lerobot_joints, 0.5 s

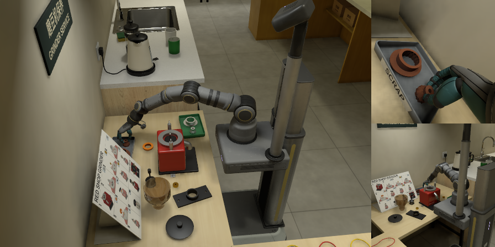R joints 12 68 -16 60 63 32 -74, 653 -146 36, 1 0 -100, 98 18 1, 16, tips 13 25 104, 20 54 105, 6 53 105. Torso joints 507. Base. Camera 433 1270 1252, -6 -78 -62, -100 8 -1
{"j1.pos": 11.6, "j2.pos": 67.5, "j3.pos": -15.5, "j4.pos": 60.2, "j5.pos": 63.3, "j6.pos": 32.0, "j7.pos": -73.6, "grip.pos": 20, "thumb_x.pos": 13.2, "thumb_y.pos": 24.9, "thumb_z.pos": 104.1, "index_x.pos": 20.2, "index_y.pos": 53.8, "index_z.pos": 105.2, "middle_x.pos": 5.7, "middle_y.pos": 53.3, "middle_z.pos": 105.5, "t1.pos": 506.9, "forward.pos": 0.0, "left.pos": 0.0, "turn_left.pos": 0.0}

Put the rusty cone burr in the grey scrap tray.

{"j1.pos": 11.5, "j2.pos": 67.5, "j3.pos": -15.6, "j4.pos": 60.2, "j5.pos": 63.2, "j6.pos": 32.1, "j7.pos": -73.4, "grip.pos": 26, "thumb_x.pos": 13.1, "thumb_y.pos": 22.0, "thumb_z.pos": 104.4, "index_x.pos": 20.3, "index_y.pos": 56.5, "index_z.pos": 105.7, "middle_x.pos": 5.7, "middle_y.pos": 55.8, "middle_z.pos": 105.7, "t1.pos": 506.9, "forward.pos": 0.2, "left.pos": -0.1, "turn_left.pos": 0.0}
